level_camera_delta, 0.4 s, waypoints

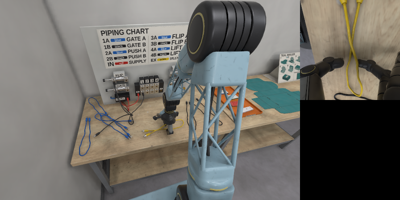R 117 733 564, 0 100 4, -21 -4 98, 29, tips 0 -27 158, 30 124 157, 0 25 160, -30 125 157. Base. Head -16 40. Camera 749, 0 64 77, 100 0 0

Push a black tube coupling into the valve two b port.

R500483500500500500508t500494500i500500500m500505500r500500499 B500500500
